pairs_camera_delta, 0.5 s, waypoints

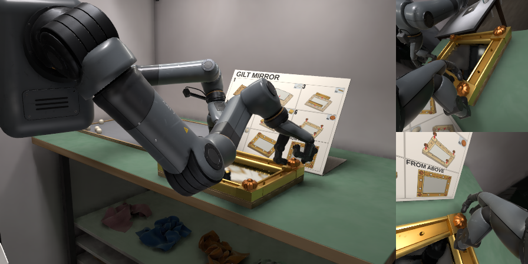R 262 89 1049, 1 97 25, 100 -1 3, 24, tips 15 18 108, 26 73 109, 6 44 66, -13 42 58. L 60 39 1234, -2 97 24, -33 -24 91, 25, tips 16 -17 107, 26 -74 109, 6 -44 66, -13 -42 58. Base. Camera 393, 1 -97 -25

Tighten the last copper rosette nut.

R: position x=+3 y=+0 z=+3 rotation rx=+0.5 ry=-57.2 rz=-14.5 grip=+1 thumb thumb_x=+2 thumb_y=-1 thumb_z=+0 index index_x=+0 index_y=+1 index_z=+0 middle middle_x=+0 middle_y=+0 middle_z=+8 ring ring_x=+0 ring_y=-1 ring_z=+8 | L: position x=-2 y=-1 z=+5 rotation rx=+0.5 ry=-57.0 rz=-15.2 grip=+1 thumb thumb_x=+0 thumb_y=+0 thumb_z=+0 index index_x=+1 index_y=-1 index_z=+0 middle middle_x=+0 middle_y=+1 middle_z=+8 ring ring_x=+0 ring_y=+2 ring_z=+8
